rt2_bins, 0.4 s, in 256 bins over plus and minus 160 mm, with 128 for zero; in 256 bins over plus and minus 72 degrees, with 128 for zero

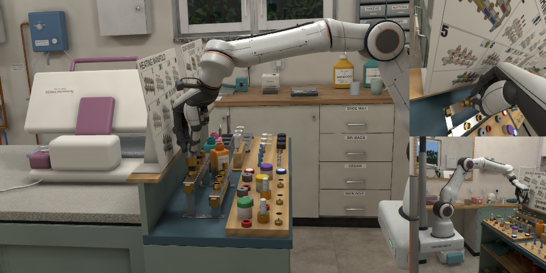R 734 37 1063, 1 -1 -100, 68 -74 2, 5, tips 21 54 176, 34 79 177, 8 81 179, -14 61 80, -31 60 72. Base. Camera 450 1349 1435, 17 -95 -25, -98 -17 -5

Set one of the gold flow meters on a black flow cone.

0 127 129 113 127 127 128 255 128 128 127 128 128 128 128 127 128 128 128 128 128 128 128 128 128 128
